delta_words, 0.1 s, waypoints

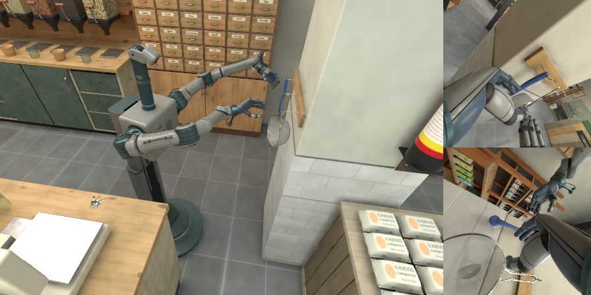R 231 761 1106, 91 6 -42, 42 -26 87, 47, tips 15 17 122, 21 79 123, 4 79 123, -12 79 119, -28 81 107. L 292 661 1263, -21 8 -97, -95 -23 19, 41, tips 15 -19 122, 21 -75 123, 4 -75 123, -13 -76 120, -27 -78 107. Camera 1897, 1 68 73, 100 -2 0

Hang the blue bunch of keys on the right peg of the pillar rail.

R left 50 up 20 near 60 tipnear 7 cw 10 tipleft 6 open 12t500494500i500506500m500506500r500506500l500506498 L up 2 near 1 tipleft 1 open 1t500500500i500500501m499500500l500500500
